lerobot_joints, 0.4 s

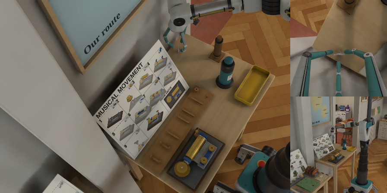R joints 73 23 -86 65 76 -80 -54, 701 -167 848, 0 0 -100, -10 99 0, 44, tips 0 -28 199, 24 14 199, -24 14 200. Torso joints 428. Base. Camera 124 563 2134, 37 -29 -88, -77 -63 -12
{"j1.pos": 72.7, "j2.pos": 23.4, "j3.pos": -85.8, "j4.pos": 64.8, "j5.pos": 76.1, "j6.pos": -80.4, "j7.pos": -53.8, "grip.pos": 25, "thumb_x.pos": 0.0, "thumb_y.pos": -28.2, "thumb_z.pos": 199.4, "index_x.pos": 24.4, "index_y.pos": 14.3, "index_z.pos": 199.3, "middle_x.pos": -24.4, "middle_y.pos": 13.9, "middle_z.pos": 199.7, "t1.pos": 428.4, "forward.pos": 0.0, "left.pos": 0.0, "turn_left.pos": 0.0}

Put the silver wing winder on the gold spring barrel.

{"j1.pos": 70.3, "j2.pos": 21.5, "j3.pos": -86.2, "j4.pos": 61.0, "j5.pos": 74.8, "j6.pos": -77.6, "j7.pos": -55.3, "grip.pos": 25, "thumb_x.pos": 0.0, "thumb_y.pos": -28.2, "thumb_z.pos": 199.4, "index_x.pos": 24.3, "index_y.pos": 13.8, "index_z.pos": 199.3, "middle_x.pos": -24.5, "middle_y.pos": 14.0, "middle_z.pos": 199.6, "t1.pos": 428.4, "forward.pos": 0.0, "left.pos": 0.1, "turn_left.pos": 0.0}
